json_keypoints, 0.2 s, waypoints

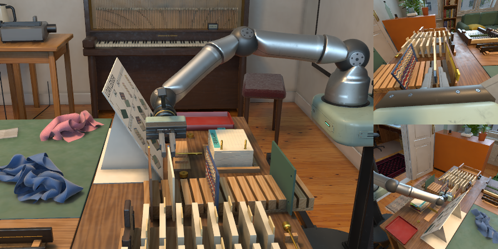R 678 407 111, -5 94 -34, 100 5 0, 13. Base. Camera 689 1434 575, -5 -93 -35, -100 6 1
{"arm": {"points": [684.3, 294.8, 151.6, 661.7, 406.5, 110.8, 694.7, 408.4, 110.8]}, "base": [0.0, 0.0, 0.000]}

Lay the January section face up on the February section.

{"arm": {"points": [683.4, 300.8, 148.8, 660.8, 412.6, 107.9, 693.8, 414.4, 108.0]}, "base": [0.0, 0.2, 0.000]}
